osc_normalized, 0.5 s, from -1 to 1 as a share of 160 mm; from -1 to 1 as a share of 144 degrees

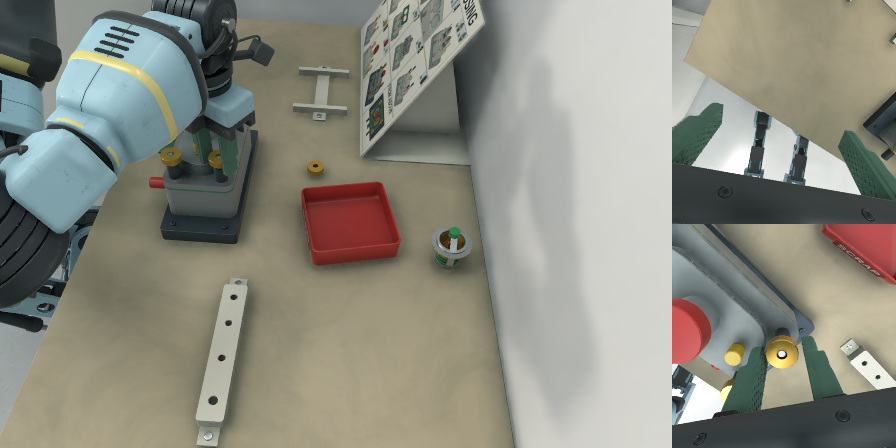R 406 -343 129, 1 0 -100, 58 -82 1, 34. L 471 82 233, 0 0 -100, 0 -100 0, 110. Base. Camera 338 -941 661, 26 61 -75, 94 -33 5

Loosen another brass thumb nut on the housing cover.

[0.002, 0.002, -0.003, 0.004, 0.000, -0.442, 0.39, 0.000, 0.000, 0.000, 0.000, 0.000, 0.000, -1.00, 0.000, 0.000, 0.000]
